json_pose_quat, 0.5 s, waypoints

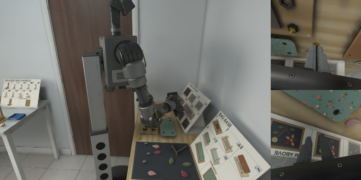R 497 -31 80, 37 19 -91, -44 90 1, 18. L 364 166 79, 43 -20 -88, 46 89 2, 3. Base. Camera -112 -1012 714, 24 91 -34, 96 -27 -2
{"right": {"position": [0.497, -0.031, 0.080], "rotation": [0.206, -0.222, 0.952, 0.052], "gripper": 0.018}, "left": {"position": [0.364, 0.166, 0.079], "rotation": [0.239, 0.233, 0.941, -0.047], "gripper": 0.003}, "base": [0.000, 0.000, 0.000]}

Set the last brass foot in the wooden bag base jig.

{"left": {"position": [0.277, 0.130, 0.059], "rotation": [0.222, 0.292, 0.928, -0.070], "gripper": 0.000}}
